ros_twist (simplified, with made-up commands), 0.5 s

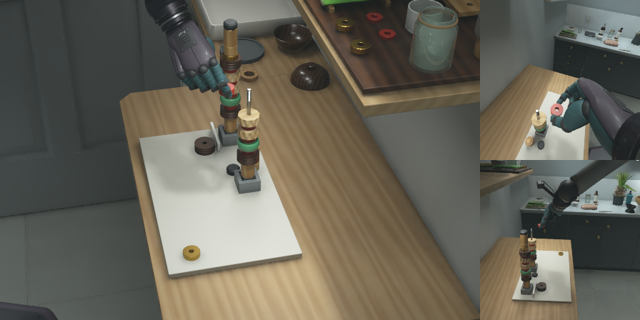R 608 115 269, 45 17 -88, 35 -94 0, 15, tips 15 24 124, 15 63 125, 7 45 64, -10 43 57, -21 41 52. Base. Camera 815 -1091 1061, -12 78 -62, 99 15 1

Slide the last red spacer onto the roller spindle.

twist: {linear: {x: 0.012, y: 0.007, z: 0.002}, angular: {x: 0.00, y: -0.01, z: 0.02}}
gripper: {position: 0.000}
thumb: {thumb_x: 0.000, thumb_y: 0.000, thumb_z: 0.000}
index: {index_x: 0.000, index_y: 0.000, index_z: 0.000}
middle: {middle_x: 0.000, middle_y: 0.000, middle_z: 0.000}
ring: {ring_x: 0.000, ring_y: 0.000, ring_z: 0.000}
little: {little_x: 0.000, little_y: 0.000, little_z: 0.000}
cmd_vel: {linear: {x: 0.000, y: 0.000}, angular: {z: 0.000}}
